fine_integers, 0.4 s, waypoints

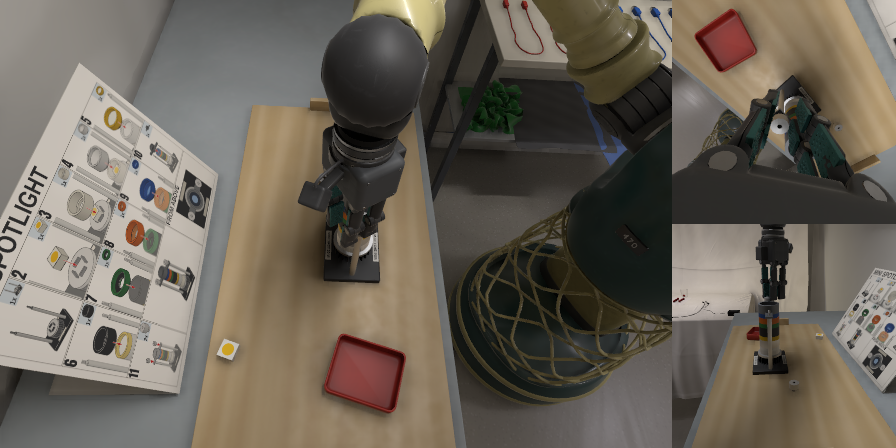R 744 -146 214, 0 0 -100, 11 -99 0, 25. Camera 895 86 655, -25 -46 -85, -91 41 5
74401,-14643,21391,-31322,-1750,-3,2488

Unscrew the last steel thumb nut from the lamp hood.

73767,-13358,21363,-28436,-13306,43,1723
